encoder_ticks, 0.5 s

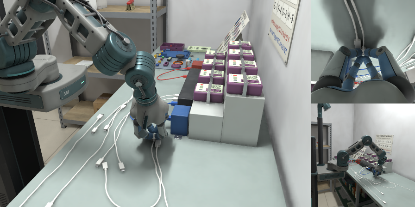R joints 72 -59 46 91 -35 44 -132, 532 -103 829, -1 42 -91, -80 54 26, 7, tips 0 -16 158, 17 0 158, 0 10 158, -10 0 158. Torso joints 575. Base. Camera 743 -795 1276, -26 86 -44, 96 28 -1
2871,1375,2573,3087,1654,2544,541,7,0,-16,158,17,0,158,0,10,158,-10,0,158,575,0,0,2048

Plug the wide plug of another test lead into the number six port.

2869,1361,2506,3118,1646,2555,608,0,0,-11,156,10,0,155,0,4,155,-5,0,155,575,0,0,2048
